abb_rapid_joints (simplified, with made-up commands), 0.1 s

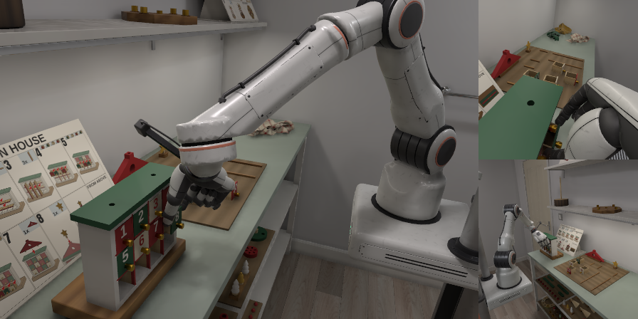R joints -50 33 90 -69 95 136, 560 321 1009, 41 -1 -91, -2 -100 0, 28, tips 20 34 177, 21 101 178, 9 64 90, -14 60 80, -31 59 73. Torso joints 568. Base. Camera 232 948 1427, 27 -88 -38, -94 -32 7
MoveAbsJ [-50.3,33.1,90.2,-68.6,95.3,136.5], v10, fine, tool0;
g_MoveTo 27.5;
Set_thumb [20.1,33.8,176.7];
Set_index [21.0,101.3,178.2];
Set_middle [9.0,63.9,89.7];
Set_ring [-14.5,60.1,79.9];
Set_little [-31.1,59.1,72.7];
Set_torso [568.4];
Set_base [0.0,0.0,0.0];

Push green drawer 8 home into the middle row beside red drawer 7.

MoveAbsJ [-50.7,32.8,90.9,-68.5,95.3,136.9], v30, fine, tool0;
g_MoveTo 31.1;
Set_thumb [20.1,30.8,176.7];
Set_index [21.0,104.3,178.2];
Set_middle [9.0,64.0,89.8];
Set_ring [-14.8,60.5,79.6];
Set_little [-30.5,59.0,72.7];
Set_base [0.1,0.0,0.0];
